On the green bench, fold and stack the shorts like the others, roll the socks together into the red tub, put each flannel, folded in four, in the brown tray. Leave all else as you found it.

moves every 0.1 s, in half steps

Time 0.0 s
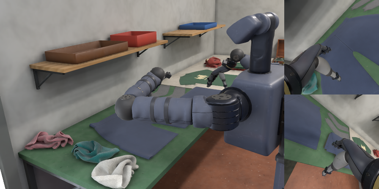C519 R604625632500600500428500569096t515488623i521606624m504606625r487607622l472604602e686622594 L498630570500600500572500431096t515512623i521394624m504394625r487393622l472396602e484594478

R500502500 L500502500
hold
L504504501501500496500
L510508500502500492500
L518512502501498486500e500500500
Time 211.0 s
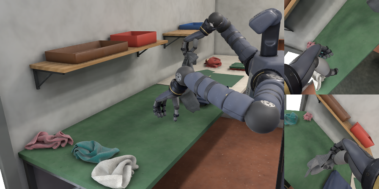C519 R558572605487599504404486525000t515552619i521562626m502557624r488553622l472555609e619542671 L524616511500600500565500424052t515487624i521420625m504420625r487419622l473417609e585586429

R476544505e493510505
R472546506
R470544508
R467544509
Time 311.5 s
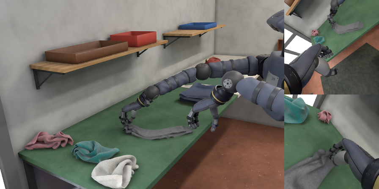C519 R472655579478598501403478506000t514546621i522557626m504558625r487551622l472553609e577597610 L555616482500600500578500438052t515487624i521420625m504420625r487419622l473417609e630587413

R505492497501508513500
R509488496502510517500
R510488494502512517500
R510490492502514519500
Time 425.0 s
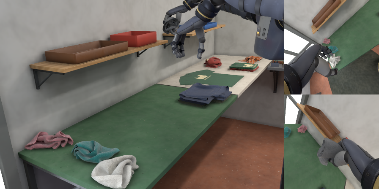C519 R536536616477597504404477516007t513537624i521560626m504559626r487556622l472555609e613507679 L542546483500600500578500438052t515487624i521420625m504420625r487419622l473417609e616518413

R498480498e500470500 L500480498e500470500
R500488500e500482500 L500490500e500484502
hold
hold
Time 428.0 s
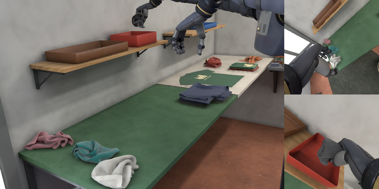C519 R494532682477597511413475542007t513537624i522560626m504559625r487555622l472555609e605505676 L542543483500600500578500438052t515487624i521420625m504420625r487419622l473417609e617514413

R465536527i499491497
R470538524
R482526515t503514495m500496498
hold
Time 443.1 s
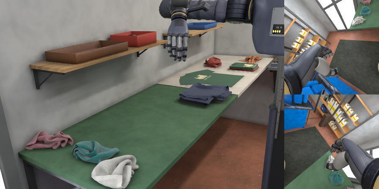C519 R538551500500600500487500401052t515513625i521581626m504580625r488581622l473583610e528512599 L646544413500600500596500529052t515487624i521420625m504420625r487419622l473417609e742514433

B499500521
B499500511
R498502500500502500500 L498500500 B502500504
B510500500
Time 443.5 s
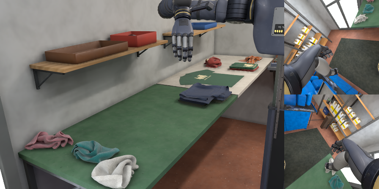C519 R541550496499600500490500400052t515513625i521581626m504580625r488581622l473583610e526513594 L653543413499600500594501533052t515487624i521420625m504420625r487419622l473417609e747514436

B520500499
R490506490 B531500498
B541500498
B550500498
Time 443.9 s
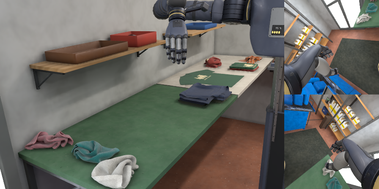C519 R535551489500600500490500400052t515513625i521581626m504580625r488581622l473583610e519513584 L647543406500600500594501533052t515487624i521420625m504420625r487419622l473417609e740514426

B557500499
B563500499
B567500499
B570500497
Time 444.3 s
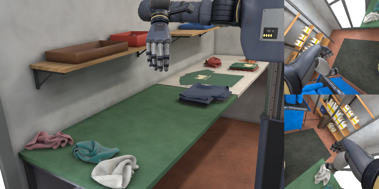C519 R515552463500600501490501401052t515513625i521581626m504580625r488581622l473583610e505513565 L627544380500600500595500532052t515487624i521420625m504420625r487419622l473417609e726514406

B569500500
B566500500
B561500500
B555500500
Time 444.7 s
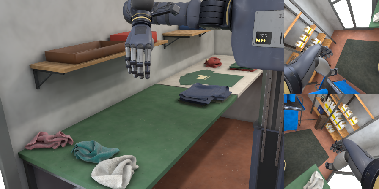C519 R502550442500600500490500401052t515513625i521581626m504580625r488581622l473583610e489513545 L614543359499600500595501532052t515487624i521420625m504420625r487419622l473417609e711514384

B549500500
B542500500
B532500500
L510498508 B520500500
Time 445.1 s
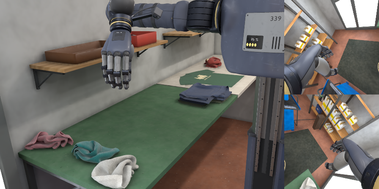C519 R489552425500600501490501401052t515513625i521581626m504580625r488581622l473583610e478513530 L600544342500600501595500532052t515487624i521420625m504420625r487419622l473417609e700514369

B509500500
B502500498
B499500493
B499500485
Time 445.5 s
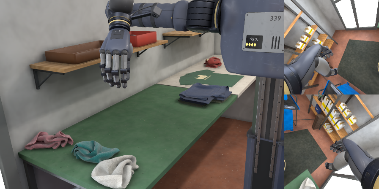C519 R488551427500600500489500401052t515513625i521581626m504580625r488581622l473583610e478513529 L599543342500600500595500531052t515487624i521420625m504420625r487419622l473417609e698514367

B500500477
R498504500 L497504497 B501500470
B500500463
R499502504 B500500457
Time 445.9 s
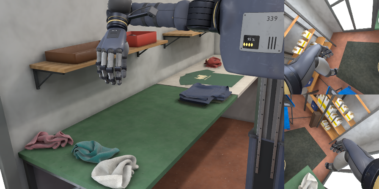C519 R484551437500600500480500402052t515513625i521581626m504580625r488581622l473583610e483513540 L587544342500600500597500523052t515487624i521420625m504420625r487419622l473417609e688514359

L499500504 B500500451
B500500445
B500500439
B500500434
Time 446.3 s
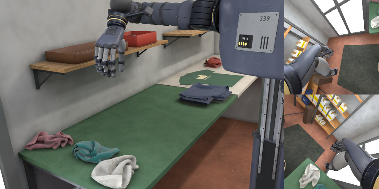C519 R479551458500600500465500406052t515513625i521581626m504580625r488581622l473583610e495513560 L566543348500600500600500507052t515487624i521420625m504420625r487419622l473417609e668514348

R500502502 L498502502 B500500429
B500500425
B500500422
B500500420
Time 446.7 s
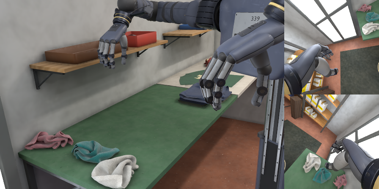C519 R478551487500600500445500416052t515513625i521581626m504580625r488581622l473583610e516513583 L538543361500600500599500485052t515487624i521420625m504420625r487419622l473417609e638514338

B500500417
R500502500 B500500415
B500500414
B500500414
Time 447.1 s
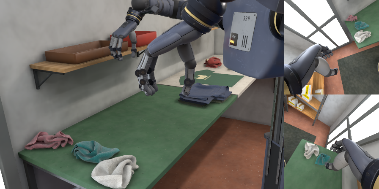C519 R485551519500600500426500432052t515513625i521581626m504580625r488581622l473583610e545513603 L512543382500600500592500461052t515487624i521420625m504420625r487419622l473417609e603514336

B500500414
B500500415
B500500417
B500500419
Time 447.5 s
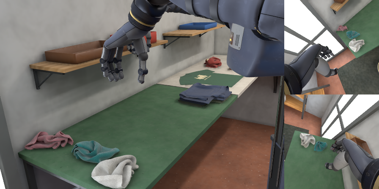C519 R499551549500600500412500453052t515513625i521581626m504580625r488581622l473583610e579513615 L491543409500600500579500439052t515487624i521420625m504420625r487419622l473417609e568514342

B500500421
B500500424
B500500428
B500500433
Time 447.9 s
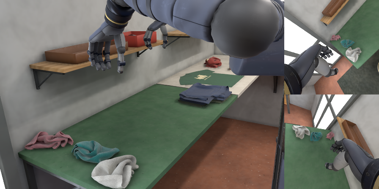C519 R518551572500600500403500474052t515513625i521581626m504580625r488581622l473583610e611513618 L479543438500600500564500423052t515487624i521420625m504420625r487419622l473417609e538514354

R500502498 B500500438
B500500444
B500500449
L500502498 B500500455
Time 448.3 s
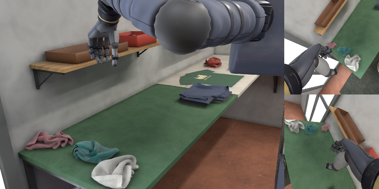C519 R536551586500600500400500491052t515513625i521581626m504580625r488581622l473583610e635513616 L475543461500600500550500413052t515487624i521420625m504420625r487419622l473417609e518514368

B500500461
L500502498 B500500468
R498502498 B500500475
L501504496 B500500483
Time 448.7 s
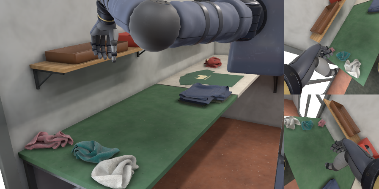C519 R547551593500600500400500501052t515513625i521581626m504580625r488581622l473583610e649513613 L474543474500600500541500409052t515487624i521420625m504420625r487419622l473417609e508514378

R497502497 L499504496 B500500490
hold
hold
hold
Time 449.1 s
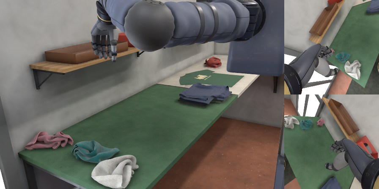C519 R549551593500600500400500503052t515513625i521581626m504580625r488581622l473583610e651513612 L473544476500600500539500408052t515487624i521420625m504420625r487419622l473417609e507514380

hold
hold
R500506500 L500506500
R500516500e500512500 L500516500e498512502
R500528500e500526500 L500528500e498526502
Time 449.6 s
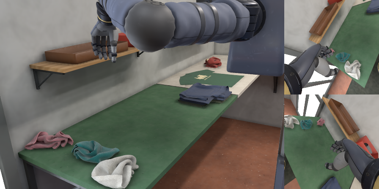C519 R549552593500600500400500503052t515513625i521581626m504580625r488581622l473583610e650514612 L473545476500600500539500408052t515487624i521420625m504420625r487419622l473417609e507515379

R500540500e500536500 L500540500e500536502
R500548500e500542500 L500548500e500542500
R500558500e500546500 L500558500e500546500
R500556500e500546500 L500556500e500546500
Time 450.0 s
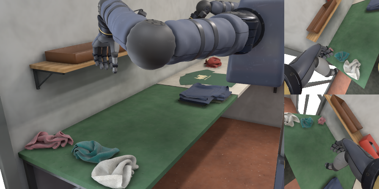C519 R549562593500600500400500503052t515513625i521581626m504580625r488581622l473583610e651523612 L473555476500600500539500408052t515487624i521420625m504420625r487419622l473417609e507524379

R502548500e500544500 L500548502e498544502
R502544500e500542500 L500544502e497542503
R500544500e500540500 L500544500e498540502
R500546500e498540500 L502544500e500540500
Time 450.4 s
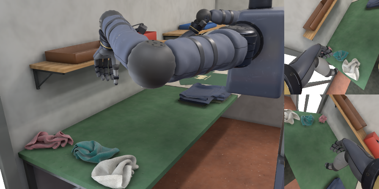C519 R549572593500600500400500503052t515513625i521581626m504580625r488581622l473583610e651533612 L473565476500600500539500408052t515487624i521420625m504420625r487419622l473417609e507534379

R500544500e498542500 L502544500e500540502
R500546500e500544500 L500546500e498544502
R500548500e498544500 L500548500e498544502
R500548500e498542500 L500548500e498544502
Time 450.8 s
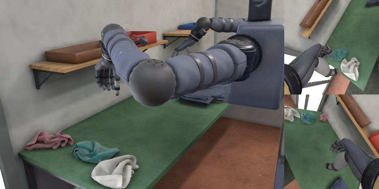C519 R549580593500600500400500503052t515513625i521581626m504580625r488581622l473583610e651543612 L474573476500600500539500408052t515487624i521420625m504420625r487419622l473417609e507543379

R500546500e498542500 L500544500e500542502
R500546500e498544500 L500546500e500544502
R500544500e498544500 L500544500e498544502
R500536500e498540502 L500536500e497542503
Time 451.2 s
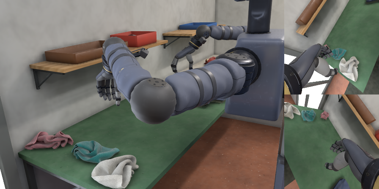C519 R549590593500600500400500503052t515513625i521581626m504580625r488581622l473583610e651552612 L474582476500600500539500408052t515487624i521420625m504420625r487419622l473417609e507553379

R500522500e498526500 L500522500e495526505
hold
hold
R500504498 L500504498
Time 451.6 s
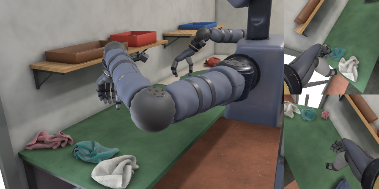C519 R549593593500600500400500503052t515513625i521581626m504580625r488581622l473583610e651556612 L473586476500600500539500408052t515487624i521420625m504420625r487419622l473417609e506557380

hold
R500504500 L500504500
L500506502500502500500
L497516505500510500500
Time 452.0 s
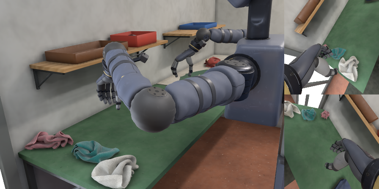C519 R549593593500600500400500503052t515513625i521581626m504580625r488581622l473583610e651556612 L473586476500600500539500408052t515487624i521420625m504420625r487419622l473417609e507557380

L493526511500518500500t500498500i500501500r500501500l500501500
L491534514500522500500t500499500
L489538514500524500500t500499500
L489540514500526500500m500501500
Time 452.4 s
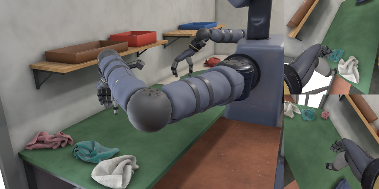C519 R549593593500600500400500503052t515513625i521581626m504580625r488581622l473583610e651556612 L472592479500600500524500403050t515486624i521421625m504420625r487420622l473418609e504558382

L490542516500526500500t500499500m500500501r500501500l500501500
L490546518500528500500m500501500
L487548520500530500500r500501500
L487552522500532500500t500494500i500503500m500502499
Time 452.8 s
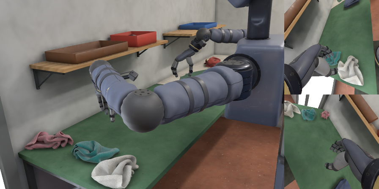C519 R549593593500600500400500503052t515513625i521581626m504580625r488581622l473583610e651556612 L470600482500600500506500400049t515485624i521421625m504420625r487420622l473419609e500560387

L487556524500534500500t500499500i499500500m500501500r500501500l500501500
L487558524500536500500t500494500i500503500m500502500
L487560524500536502500t500502500i500500501m500501500e475514539
L487560524502534502500e473512545
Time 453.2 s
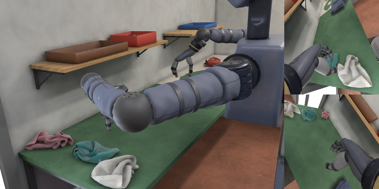C519 R549593593500600500400500503052t515513625i521581626m504580625r488581622l473583610e651556612 L466613487500600500477500403043t515481624i521423625m504423625r487421622l473419609e494564395

L487560524502534500500i500499500
L488560524500532500500
L488558524500530500500
L489554522500528500500
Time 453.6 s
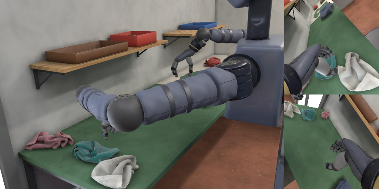C519 R549594593500600500400500503052t515513625i521581626m504580625r488581622l473583610e651556612 L464626493500600500455500411046t515484624i521422625m504423625r487421622l473420609e489569406

L491552521500528502500
L491550521500526502500
L492548519500524500500
L492544519500522500500
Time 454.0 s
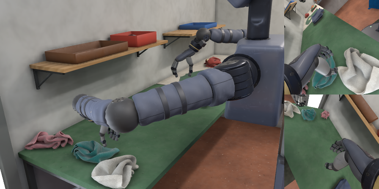C519 R549593593500600500400500503052t515513625i521581626m504580625r488581622l473583610e651556612 L462635497500600500440500420046t515484624i521422625m504423625r487421622l473420609e486575416

L492540517500520500500e493508541
L496524509500512500500
hold
L500502498
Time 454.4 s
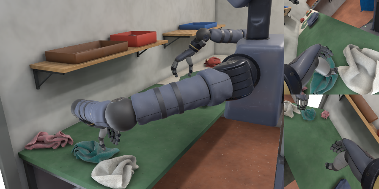C519 R549594593500600500400500503052t515513625i521581626m504580625r488581622l473583610e651556612 L460641499501600500431500428046t515484624i521422625m504423625r487421622l473420609e485577422

hold
hold
hold
L499502504
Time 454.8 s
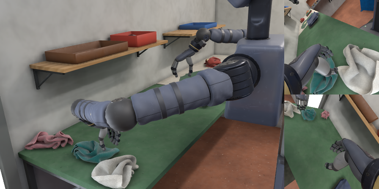C519 R549594593500600500400500503052t515513625i521581626m504580625r488581622l473583610e651556612 L461641499500600500431500427046t515484624i521422625m504423625r487421622l473420609e485577422

L499502506
hold
hold
L498518498t500499500i500501500r500501500l500501500
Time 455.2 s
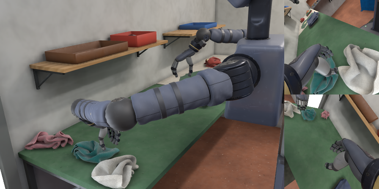C519 R549594593500600500400500503052t515513625i521581626m504580625r488581622l473583610e651556612 L460641500500600500431500427046t515484624i521422625m504423625r487421622l473420609e485577423

L498532498t500496500i500502500m500501500r500503500l500503500
L498542498t500498500m500502500
L497546497500500502500t501491499i500504500r500503500l500503500
L498550498t500499500i500502500m500502500
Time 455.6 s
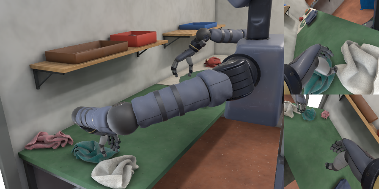C519 R549594593500600500400500503052t515513625i521581626m504580625r488581622l473583610e651556612 L460650499500600500431500427039t515479624i521425625m504424625r488425622l473423609e486581424

L498548498t500493499i500504499r500502500l500502500
L498542498t500502501i500501500m500502501
L497536497t500495500i500503500m500501500
L498522500t500503501i500500501
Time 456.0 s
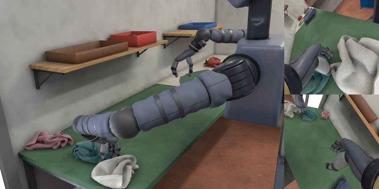C519 R549594593500600500400500503052t515513625i521581626m504580625r488581622l473583610e651556612 L459658499500600500431500427034t515476624i521428625m504426625r488426622l473424609e487585427

Lm500501500
Li500499500
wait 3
L500506500
L500510500
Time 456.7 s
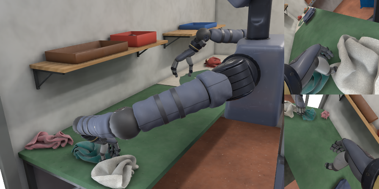C519 R549594593500600500400500503052t515513625i521581626m504580625r488581622l473583610e651556612 L459659499500600500431500427037t515479625i521427625m504427625r488426622l473424609e487586427

L500514500
L500514500
L500512498
L500512498
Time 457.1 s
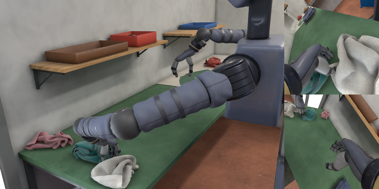C519 R549593593500600500400500503052t515513625i521581626m504580625r488581622l473583610e651556612 L460660499499600500431499427037t515480625i521427625m504427625r488426622l473424609e487586428

hold
hold
L498510498t500496500i500501500m500501500r500506500l500506500
L497510497t501489498i500505499m500503499
L495510495t500498500i500501500m500501500
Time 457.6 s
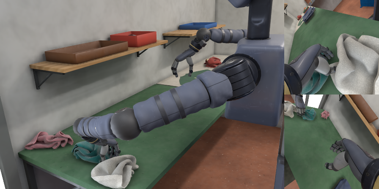C519 R549594593500600500400500503052t515513625i521581626m504580625r488581622l473583610e651556612 L459660499499600500431499427034t515477624i521429625m504428625r488430622l472429609e487586428

L497508495t501485497i500507499m500504499r500503500l500503500
L499508496t500500501i500501501m500502501
L497508495t500499500i500503500m500504500
L497506495t500500501i500503500m500504500r500503500l500503500
